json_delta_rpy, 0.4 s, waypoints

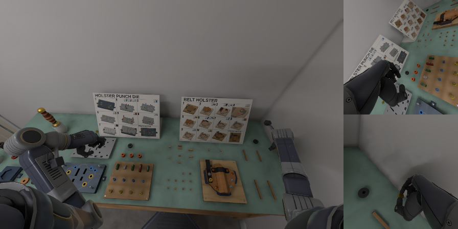R 493 -583 69, 0 0 -100, 25 -97 0, 5, tips 18 32 106, 18 61 108, 7 45 63, -10 43 56, -22 42 51. L 359 355 233, 0 0 -100, -78 63 0, 10, tips 17 -29 107, 18 -65 108, 6 -44 74, -10 -40 66, -22 -39 59. Base. Head 3 48. Camera 112 3 769, 67 4 -74, 5 -100 0

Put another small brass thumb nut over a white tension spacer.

{"right": {"position": {"x": -18.8, "y": 33.3, "z": 0.1}, "rotation": {"roll": 0.1, "pitch": 0.2, "yaw": 28.1}, "grip": 0.00, "thumb": {"thumb_x": -0.1, "thumb_y": 3.7, "thumb_z": -2.3}, "index": {"index_x": 1.2, "index_y": -7.3, "index_z": -3.6}, "middle": {"middle_x": 0.0, "middle_y": 0.0, "middle_z": -0.1}, "ring": {"ring_x": -0.1, "ring_y": 0.2, "ring_z": -0.4}, "little": {"little_x": 0.4, "little_y": 0.1, "little_z": 0.2}}, "left": {"position": {"x": -0.4, "y": 0.1, "z": 0.1}, "thumb": {"thumb_x": 0.0, "thumb_y": 0.2, "thumb_z": 0.0}, "index": {"index_x": 0.0, "index_y": 0.1, "index_z": -0.1}, "middle": {"middle_x": 0.0, "middle_y": -0.1, "middle_z": -0.5}, "ring": {"ring_x": -0.3, "ring_y": -0.4, "ring_z": -0.7}, "little": {"little_x": 0.4, "little_y": 0.4, "little_z": -0.3}}, "base": {"forward": 0.1, "left": 0.0, "turn_left": 0.0}, "head": {"pan": 0.1, "tilt": 0.0}}
